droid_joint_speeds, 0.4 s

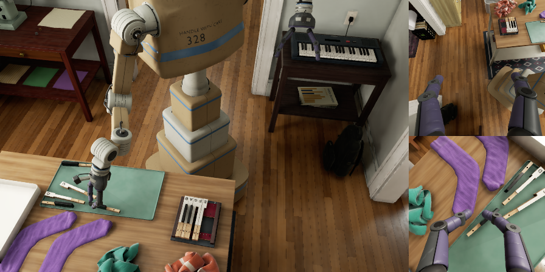R joints -3 17 26 93 47 -83 114, 237 -623 104, 3 -44 -90, -99 8 -8, 18, tips 0 -18 146, 0 17 146. L joints -12 135 22 143 -25 6 -144, 340 233 430, 42 -40 -82, -74 -67 -5, 126, tips 0 75 146, 0 -74 147. Torso joints 538. Base. Camera 946 -661 1149, -52 40 -76, 60 80 0

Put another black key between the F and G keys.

[0.12, 0.12, 0.27, -0.52, 0.15, 0.11, 0.23, 0.85, 0.000, 0.000, 0.000, 0.000, 0.000, 0.000, 0.00, 0.00, 0.00, 0.00, 0.00, 0.00, 0.00, 0.00, 0.000, 0.000, 0.000, 0.000, 0.000, 0.000, 0.000, 0.000, 0.000, 0.000]
